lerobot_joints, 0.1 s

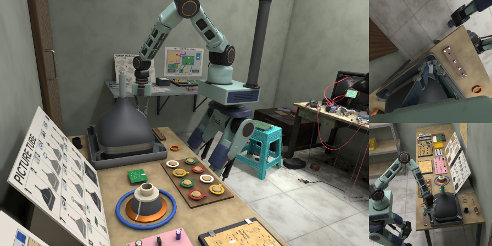R joints -26 52 -46 119 64 39 48, 433 -92 73, 0 0 -100, -92 40 0, 15. Torso joints 362. Base. Camera 783 1049 480, -44 -83 -34, -89 45 6
{"j1.pos": -25.6, "j2.pos": 51.6, "j3.pos": -46.4, "j4.pos": 119.2, "j5.pos": 63.7, "j6.pos": 39.4, "j7.pos": 48.5, "grip.pos": 11, "t1.pos": 362.2, "forward.pos": 0.0, "left.pos": 0.0, "turn_left.pos": 0.0}

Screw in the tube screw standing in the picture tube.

{"j1.pos": -21.6, "j2.pos": 48.5, "j3.pos": -41.3, "j4.pos": 119.2, "j5.pos": 58.1, "j6.pos": 35.6, "j7.pos": 24.7, "grip.pos": 11, "t1.pos": 362.1, "forward.pos": 0.2, "left.pos": -0.2, "turn_left.pos": 0.0}
